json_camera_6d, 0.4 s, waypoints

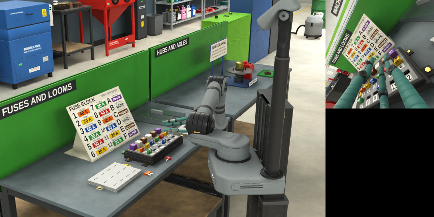R 21 92 2462, -90 8 43, 41 -17 90, 34. Base. Camera 1875, 0 -94 -35
{"arm": {"position": [0.021, 0.092, 2.462], "rotation": [-0.144, -0.983, -0.118, 0.409, -0.168, 0.897], "gripper": 0.034}, "base": [0.000, 0.000, 0.000]}

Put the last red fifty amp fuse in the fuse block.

{"arm": {"position": [0.019, 0.103, 2.422], "rotation": [-0.455, -0.622, -0.637, -0.085, -0.681, 0.727], "gripper": 0.000}, "base": [0.000, 0.000, 0.000]}
